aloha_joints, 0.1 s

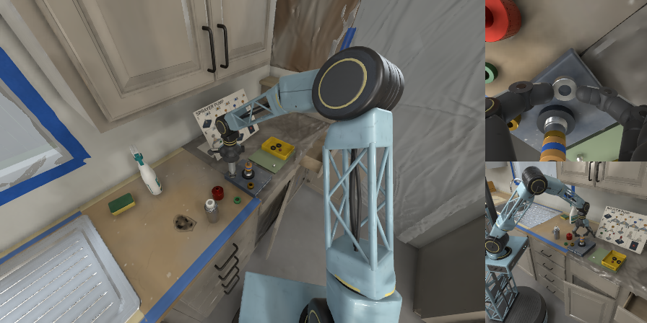R joints -8 36 36 100 -25 52 36, 614 375 984, 0 1 -100, 95 31 0, 25, tips 0 -27 158, 30 113 166, 0 22 160, -30 113 166. Torso joints 486. Base. Head 10 44. Camera 21 217 1641, 71 12 -70, 17 -99 0
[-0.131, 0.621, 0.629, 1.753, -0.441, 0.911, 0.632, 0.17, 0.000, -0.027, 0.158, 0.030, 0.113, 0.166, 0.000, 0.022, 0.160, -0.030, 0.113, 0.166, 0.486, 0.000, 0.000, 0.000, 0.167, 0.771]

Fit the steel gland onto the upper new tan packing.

[-0.081, 0.571, 0.680, 1.728, -0.412, 0.990, 0.495, 0.07, 0.000, -0.020, 0.155, 0.030, 0.105, 0.171, 0.000, 0.011, 0.156, -0.030, 0.105, 0.171, 0.486, 0.000, 0.000, 0.000, 0.166, 0.770]
